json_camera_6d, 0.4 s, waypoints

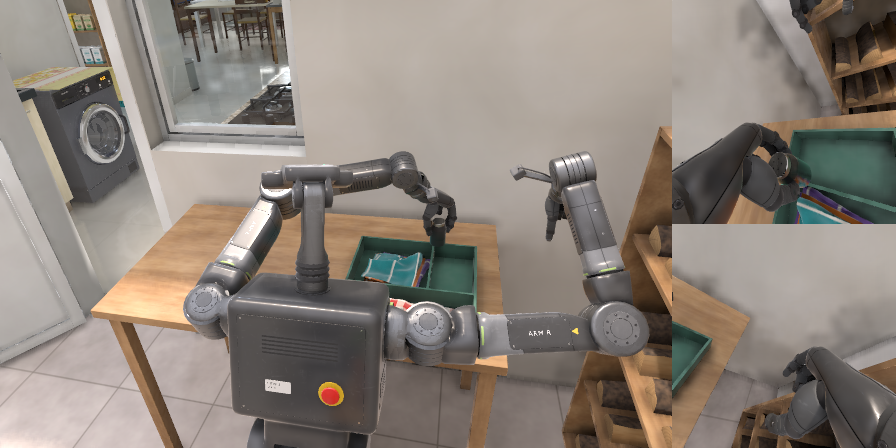R 510 7 1100, 6 85 53, 45 -50 74, 39, tips 15 9 124, 15 84 126, 6 43 74, -10 41 66, -22 39 59. L 278 13 1257, 6 85 53, -92 26 -30, 34, tips 15 -18 124, 24 -69 126, 6 -67 125, -10 -43 56, -22 -42 51. Base. Camera 1605, -6 -84 -53
{"right": {"position": [0.510, 0.007, 1.100], "rotation": [-0.890, -0.195, 0.412, 0.452, -0.497, 0.741], "gripper": 0.039, "thumb": [0.015, 0.009, 0.124], "index": [0.015, 0.084, 0.126], "middle": [0.006, 0.043, 0.074], "ring": [-0.010, 0.041, 0.066], "little": [-0.022, 0.039, 0.059]}, "left": {"position": [0.278, 0.013, 1.257], "rotation": [0.394, 0.468, -0.791, -0.917, 0.259, -0.303], "gripper": 0.034, "thumb": [0.015, -0.018, 0.124], "index": [0.024, -0.069, 0.126], "middle": [0.006, -0.067, 0.125], "ring": [-0.010, -0.043, 0.056], "little": [-0.022, -0.042, 0.051]}, "base": [0.000, 0.000, 0.000]}

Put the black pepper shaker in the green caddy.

{"right": {"position": [0.506, 0.005, 1.100], "rotation": [-0.891, -0.189, 0.413, 0.449, -0.501, 0.740], "gripper": 0.039, "thumb": [0.015, 0.010, 0.124], "index": [0.015, 0.084, 0.126], "middle": [0.006, 0.043, 0.074], "ring": [-0.010, 0.041, 0.066], "little": [-0.021, 0.039, 0.059]}, "left": {"position": [0.274, 0.011, 1.257], "rotation": [0.386, 0.473, -0.792, -0.920, 0.253, -0.298], "gripper": 0.019, "thumb": [0.017, -0.039, 0.120], "index": [0.023, -0.058, 0.123], "middle": [0.005, -0.059, 0.123], "ring": [-0.010, -0.043, 0.055], "little": [-0.021, -0.041, 0.052]}, "base": [0.000, -0.021, 0.000]}
